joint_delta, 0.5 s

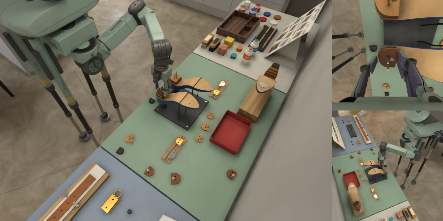R joints -82 110 74 119 65 94 -131, 596 116 949, 0 0 -100, 100 0 0, 52. Torso joints 607. Base. Camera 1014 -433 1732, -34 47 -82, 82 58 0

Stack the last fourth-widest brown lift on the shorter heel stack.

R615525459390472570668504 B500500500
